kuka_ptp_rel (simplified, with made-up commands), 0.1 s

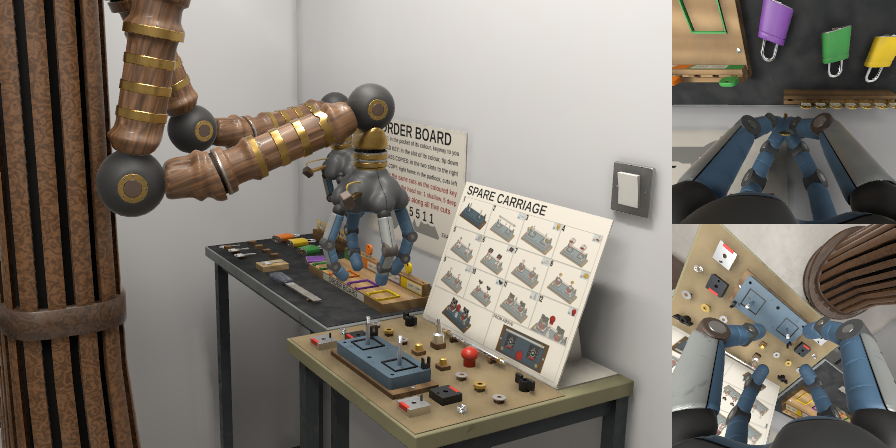R joints 13 -19 -1 130 0 -111 -97, 374 -303 184, 0 0 -100, 10 100 0, 78, tips 0 -49 179, 49 0 179, 0 48 179, -48 0 179. L joints 9 17 2 82 2 -87 -57, 714 355 123, 20 0 -98, -69 71 -14, 3, tips 0 12 177, 10 1 178, -1 -10 178, -12 0 177. Torso joints 679. Base. Camera -354 -1538 598, 46 86 -23, 88 -47 0

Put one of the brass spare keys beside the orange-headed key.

R: GRIP(78.4)
L: PTP_REL {A1 -1.03, A2 -0.28, A3 -0.50, A4 1.69, A5 -0.16, A6 -1.98, A7 1.59}
L: GRIP(0.0)
L: SET_middle({middle_x 1.3, middle_y -0.1, middle_z 0.1})
